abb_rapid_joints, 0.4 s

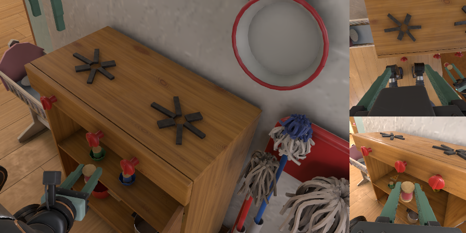R joints 9 100 -85 131 -97 -45 -32, 289 -289 664, 81 46 -38, 50 -87 1, 30. L joints 112 2 -86 75 110 -100 76, 408 -47 904, 0 0 -100, 0 -100 0, 80. Torso joints 139. Camera 58 -686 1283, 57 42 -71, 64 -76 6
T_ROB_R: MoveAbsJ [9.0,99.8,-85.3,131.3,-97.3,-45.0,-31.5], vmax, fine, tool0;
T_ROB_R: g_MoveTo 30.5;
T_ROB_L: MoveAbsJ [111.7,1.6,-85.7,75.2,110.0,-99.9,76.3], vmax, fine, tool0;
T_ROB_L: g_MoveTo 80.0;
Set_torso [139.2];

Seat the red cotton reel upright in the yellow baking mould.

T_ROB_R: MoveAbsJ [9.6,100.5,-85.6,131.9,-97.2,-44.8,-31.5], vmax, fine, tool0;
T_ROB_R: g_MoveTo 0.2;
T_ROB_L: MoveAbsJ [112.0,1.4,-85.3,74.6,110.2,-100.5,76.1], vmax, fine, tool0;
Set_torso [99.7];
